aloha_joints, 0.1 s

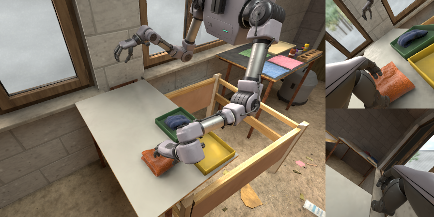R joints 3 12 126 12 -66 0, 529 -295 282, 42 1 -91, 90 13 42, 36, tips 15 21 124, 23 72 125, 5 72 125, -13 73 121, -33 73 110. L joints 20 24 73 67 -86 -80, 503 322 67, 4 -14 -99, -28 95 -15, 54, tips 15 -12 124, 24 -81 125, 5 -81 125, -14 -81 122, -35 -82 110. Torso joints 499. Base. Camera 731 777 759, -31 -71 -63, -91 41 0
[0.345, 0.412, 1.273, 1.170, -1.498, -1.398, 0.56, 0.015, -0.012, 0.124, 0.024, -0.081, 0.125, 0.005, -0.081, 0.125, -0.014, -0.081, 0.122, -0.035, -0.082, 0.110, 0.051, 0.210, 2.195, 0.209, -1.153, 0.001, 0.38, 0.015, 0.021, 0.124, 0.023, 0.072, 0.125, 0.005, 0.072, 0.125, -0.013, 0.073, 0.121, -0.033, 0.073, 0.110, 0.499, 0.000, 0.000, 0.000]

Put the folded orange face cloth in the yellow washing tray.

[0.348, 0.409, 1.258, 1.168, -1.495, -1.412, 0.57, 0.015, -0.012, 0.124, 0.024, -0.081, 0.125, 0.005, -0.082, 0.125, -0.014, -0.081, 0.122, -0.035, -0.082, 0.110, 0.051, 0.211, 2.195, 0.209, -1.153, 0.001, 0.37, 0.015, 0.021, 0.124, 0.023, 0.072, 0.126, 0.005, 0.073, 0.125, -0.013, 0.073, 0.121, -0.033, 0.072, 0.110, 0.499, 0.000, 0.000, 0.000]
